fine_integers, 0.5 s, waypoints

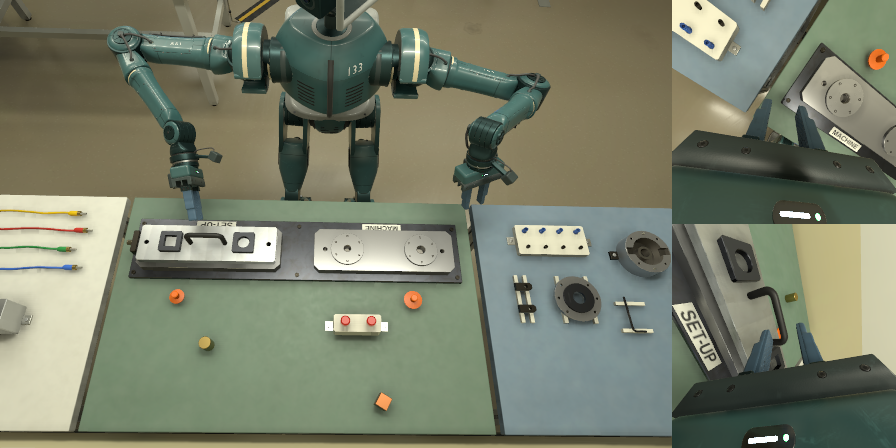R 463 -330 145, 87 20 -45, 46 -1 89, 34. L 407 376 157, 32 13 -94, 38 -92 0, 34. Base. Camera 928 2 1099, -43 2 -90, -1 100 3
46300,-33030,14520,14975,16830,11403,3433,40689,37604,15727,-29732,-5933,-5222,3432,0,0,0

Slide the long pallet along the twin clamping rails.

46952,-32783,13248,14971,16863,11380,3433,40696,37587,15712,-29777,-5777,-5151,3432,36,-33,-6
